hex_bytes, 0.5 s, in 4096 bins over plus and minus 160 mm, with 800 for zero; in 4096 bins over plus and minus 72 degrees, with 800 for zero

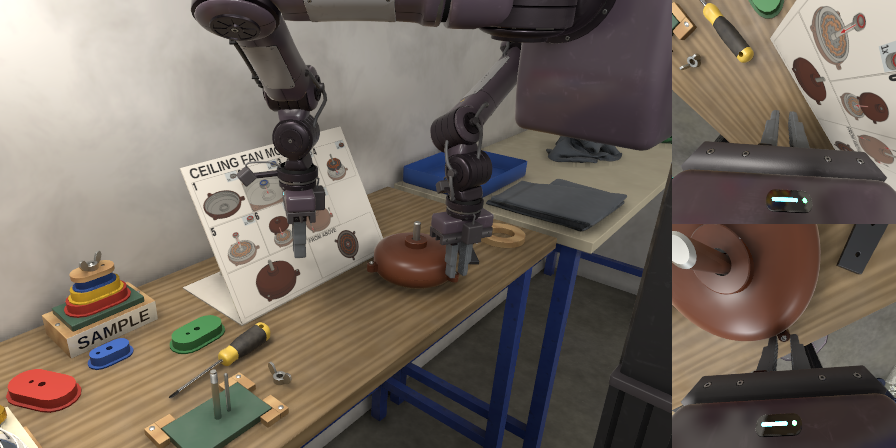R 243 527 961, 0 100 0, 93 0 37, 18. L -63 445 887, 0 100 1, -16 -1 99, 13. Base. Camera 577, 0 41 91, 100 -1 0

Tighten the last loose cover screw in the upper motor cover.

8068288008007FD4A0E27800800800800800800E18800800800
